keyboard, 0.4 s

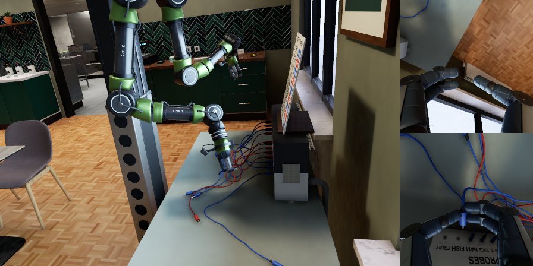R 45 582 1044, 10 99 11, -20 -9 98, 4, tips 0 -16 126, 12 5 130, -12 5 130. L 177 359 1755, 16 99 2, -27 2 96, 24, tips 0 21 130, 12 -20 130, -12 -20 130. Base. Camera 679, -4 36 93, 99 11 0

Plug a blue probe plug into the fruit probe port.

R> d69 f29 s19 i1 e11 x4 L> d1
